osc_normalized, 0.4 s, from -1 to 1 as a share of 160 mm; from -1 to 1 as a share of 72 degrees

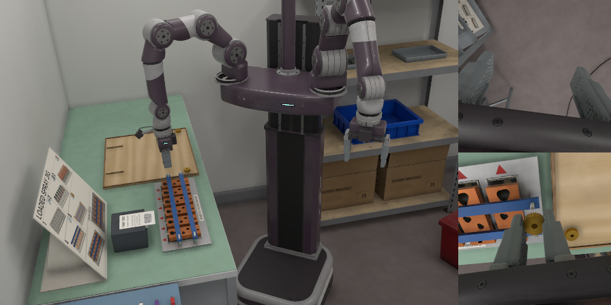R 304 -364 98, -1 1 -100, -77 -64 0, 23. L 375 384 292, 0 0 -100, 0 100 0, 94. Base. Camera 1685 585 1031, -79 -39 -48, -42 91 -5

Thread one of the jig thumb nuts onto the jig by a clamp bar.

[0.025, 0.018, -0.131, 0.002, 0.000, 0.015, 0.72, -0.002, -0.002, 0.002, 0.000, 0.000, 0.000, -1.00, 0.000, 0.000, 0.000]
